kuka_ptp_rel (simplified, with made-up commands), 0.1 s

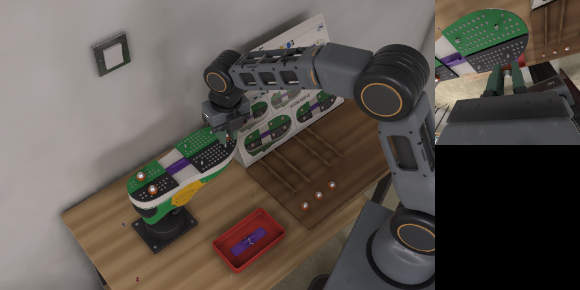R joints 1 21 97 0 62 -153, 521 -11 265, -1 0 -100, -48 -88 0, 18. Torso joints 516. Camera 141 633 1118, 34 -54 -77, -85 -52 -1

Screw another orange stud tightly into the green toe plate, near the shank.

PTP_REL {A1 -1.40, A2 4.77, A3 -7.18, A4 -0.04, A5 2.76, A6 -3.28}
GRIP(0.0)
